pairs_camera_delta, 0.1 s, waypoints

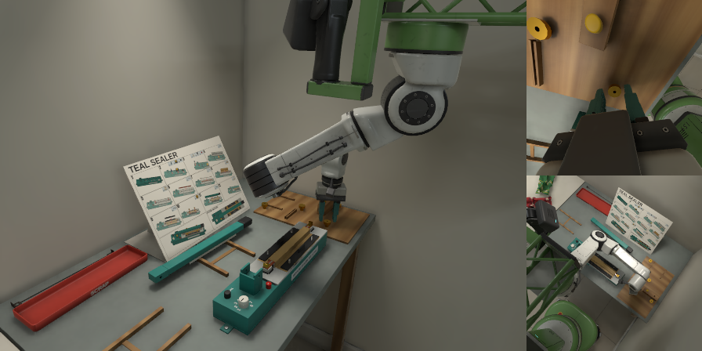R 223 144 1195, -3 93 38, 100 5 -3, 36. Base. Camera 617, 3 -93 -37

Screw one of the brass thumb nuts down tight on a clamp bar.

position x=-1 y=+11 z=+5 rotation rx=+0.1 ry=+0.0 rz=+0.0 grip=-36 | base forward=+0 left=+0 turn_left=+0.0
